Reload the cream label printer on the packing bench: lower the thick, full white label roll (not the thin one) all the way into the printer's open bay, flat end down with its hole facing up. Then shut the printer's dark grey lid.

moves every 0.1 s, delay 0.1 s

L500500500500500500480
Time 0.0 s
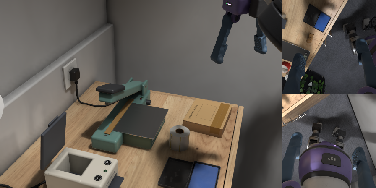C529 R618557464500600500590500543100e691519490 L551569415500600500590500543100e545523336

L497506504500498500500
L494515511501495501500
L489525519502491502500
L485532526502488503500
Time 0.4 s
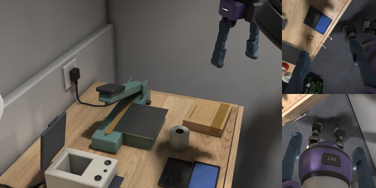C529 R618557464500600500590500543100e691519490 L548576420499600501587501550080e544522339

L483536529503486503500
L483538530503485503500
L483539529504486503500
L484540529504486503500
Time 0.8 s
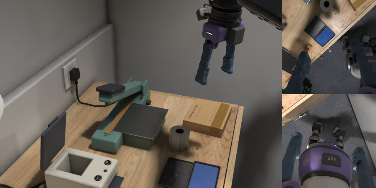C529 R618557464500600500590500543100e691519490 L540592432494600504574502567080e541518353

L485541527504485503500
L486543525504485504500
L487544522504485504500
L489545519504485503500
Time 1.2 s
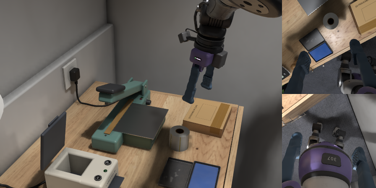C529 R618557464500600500590500543100e691519490 L534611443488599506557502582080e538518370

L490547516504485503500
L491547514503486504500
L494540510503488503500
L496530507503491502500
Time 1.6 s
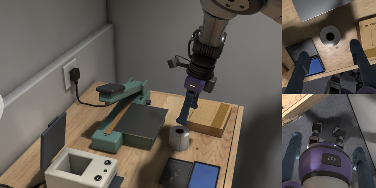C529 R618557464500600500590500543100e691519490 L531631449482598506538501592080e537523386

L498518503502495501500e497510510
L500507501e498506503
Le499502499
hold
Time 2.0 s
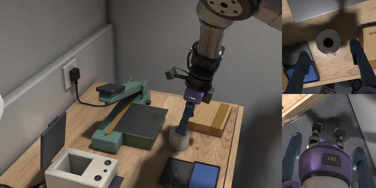C529 R618557464500600500590500543100e691520490 L530636450481598507534500594080e536526389

hold
L496505501
L492514503
L492519503
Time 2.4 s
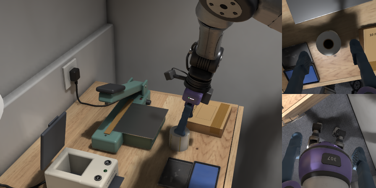C529 R618557464500600500590500543100e691519490 L529639451481598507534500594080e536528390

L496520501
L499514500
hold
hold
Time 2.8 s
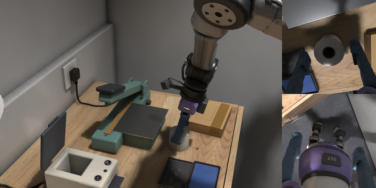C529 R618557464500600500590500543100e691519490 L527645451481598507534500594080e535531393

L500500500500500500469
hold
hold
hold
hold
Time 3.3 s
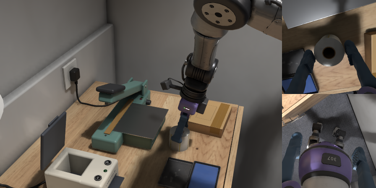C529 R618557464500600500590500543100e691520490 L527645451481598507534500594056e535531393

hold
L500500500500500500492
L499492500
L498480499
L497467497
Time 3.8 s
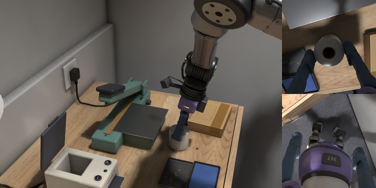C529 R617557464500600500590500543100e691520490 L527641451481598507534500594056e535529391

L495456495
L488455490
L478461483
L469474476
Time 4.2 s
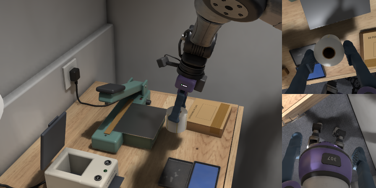C529 R618557464500600500590500543100e691520490 L521622446481598507534500594056e536524376

L463487471
L460496469
L459500468e498513470
L459501468
